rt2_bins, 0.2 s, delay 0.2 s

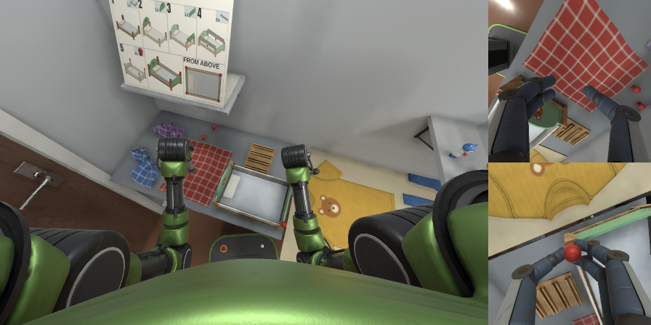R 390 -241 128, -16 -7 -98, -79 61 9, 4, tips 0 -11 143, 12 15 145, -12 6 144. L 463 208 171, 0 0 -100, 98 21 0, 42, tips 0 30 145, 12 -29 147, -12 -29 147. Base. Camera 97 -4 844, 47 -3 -88, -6 -100 0

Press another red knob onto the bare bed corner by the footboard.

0 128 128 126 128 128 128 255 128 128 128 128 128 128 128 128 128 128 128 128 128 128 128 170 128 128 128 128 128 128 128 128 128 128 128 128
